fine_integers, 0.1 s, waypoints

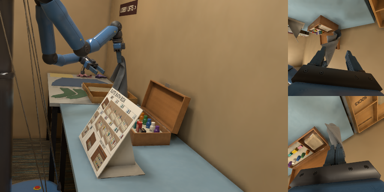R 569 127 1180, 23 11 -97, 35 92 19, 7. L 481 326 1066, 55 -75 -38, 81 59 0, 64. Base. Camera 65 -1679 1344, 36 91 -20, 93 -34 11
56857,12655,117962,5537,28688,2322,673,48061,32624,106592,9117,17952,-6079,6409,0,0,0

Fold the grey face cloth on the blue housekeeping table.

57203,12898,117690,7561,28422,2366,419,48308,32736,106469,9116,17958,-6074,6409,42,66,4
